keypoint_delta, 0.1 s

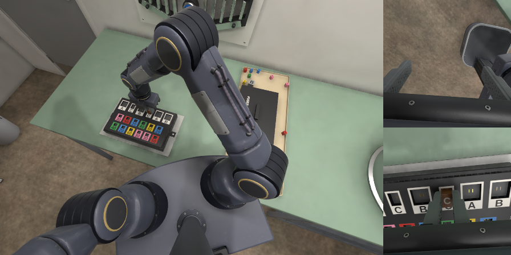R -186 675 385, 0 100 0, 94 0 -33, 15. L -495 387 16, 0 100 0, 94 0 35, 110. Base. Head -15 66. Camera 743, 0 91 40, 100 0 0

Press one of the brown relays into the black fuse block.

R501499501486500504513499495 L500500500500501500500500500 B500500500
